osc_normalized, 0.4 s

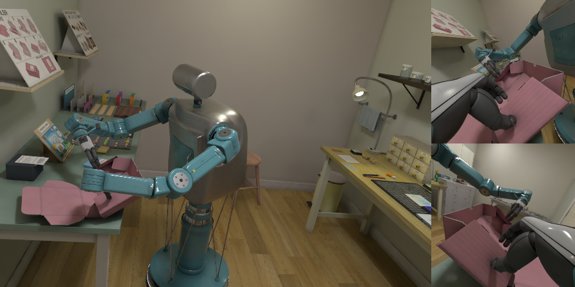R 512 -88 918, -35 35 -87, 26 93 27, 37, tips 15 21 124, 21 73 125, 4 73 126. L 543 143 919, -43 -25 -87, 0 96 -27, 39, tips 15 -19 124, 21 -73 125, 4 -73 125. Base. Camera 912 1225 1570, -57 -74 -34, -81 56 16

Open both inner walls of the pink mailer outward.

[-0.053, -0.057, -0.053, -0.280, 0.045, 0.145, 0.48, 0.000, 0.028, 0.000, 0.000, -0.035, 0.000, 0.000, -0.038, 0.000, -0.043, 0.063, -0.057, 0.282, -0.040, -0.146, 0.44, 0.001, -0.027, 0.000, 0.000, 0.030, 0.000, 0.000, 0.020, 0.000, 0.000, 0.000, 0.000]
